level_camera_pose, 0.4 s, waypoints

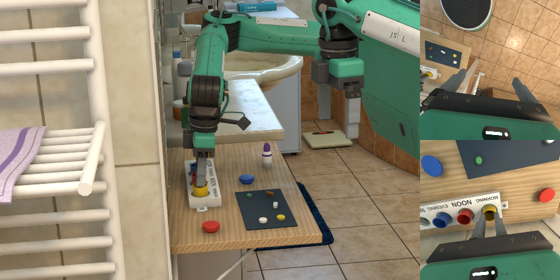R -52 601 1465, -11 99 0, 8 1 -100, 21. L 209 381 1168, 0 100 0, 23 0 -97, 110. Camera 661, -2 33 94, 100 5 0
R487650616489599500508501400021 L552595542500600500523500403110

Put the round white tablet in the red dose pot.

R499648606489599500508500400021
